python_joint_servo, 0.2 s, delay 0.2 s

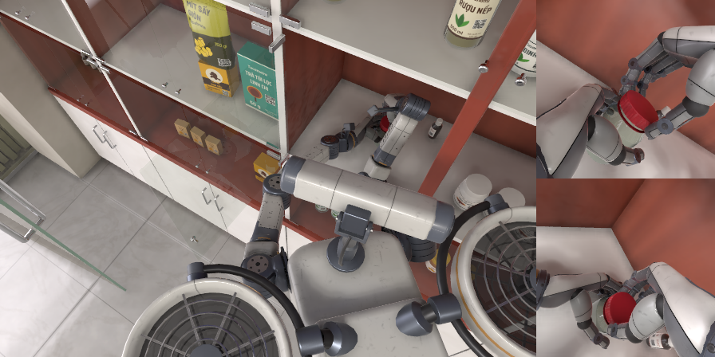R joints 53 -5 28 107 -19 -115 -28, 492 -301 1402, 1 -1 -100, 99 -17 1, 49, tips 17 7 125, 21 70 125, 4 71 126, -13 63 122, -27 87 110. L joints 72 -15 -99 39 8 18 151, 480 -320 1351, -36 -90 -23, -93 37 -2, 72, tips 15 -3 124, 21 -90 125, 4 -90 125, -12 -91 122, -28 -93 108. Torso joints 937. Camera -223 168 2466, 49 -5 -87, -21 -98 -6
right.servo_j([0.928, -0.085, 0.492, 1.861, -0.336, -2.001, -0.488])
right.gripper.move(0.049)
right.move_thumb(0.017, 0.007, 0.125)
right.move_index(0.021, 0.070, 0.125)
right.move_middle(0.004, 0.071, 0.126)
right.move_ring(-0.013, 0.063, 0.122)
right.move_little(-0.027, 0.087, 0.110)
left.servo_j([1.253, -0.265, -1.723, 0.683, 0.142, 0.308, 2.629])
left.gripper.move(0.072)
left.move_thumb(0.015, -0.003, 0.124)
left.move_index(0.021, -0.090, 0.125)
left.move_middle(0.004, -0.090, 0.125)
left.move_ring(-0.012, -0.091, 0.122)
left.move_little(-0.028, -0.093, 0.108)
torso.move(0.937)

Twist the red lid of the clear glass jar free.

right.servo_j([0.905, -0.077, 0.463, 1.878, -0.324, -2.000, -0.470])
right.gripper.move(0.033)
right.move_thumb(0.018, 0.045, 0.117)
right.move_index(0.020, 0.050, 0.119)
right.move_middle(0.004, 0.059, 0.122)
right.move_ring(-0.012, 0.058, 0.120)
right.move_little(-0.027, 0.089, 0.110)
left.servo_j([1.263, -0.250, -1.739, 0.656, 0.149, 0.355, 2.658])
left.move_middle(0.004, -0.090, 0.126)
left.move_ring(-0.012, -0.090, 0.122)
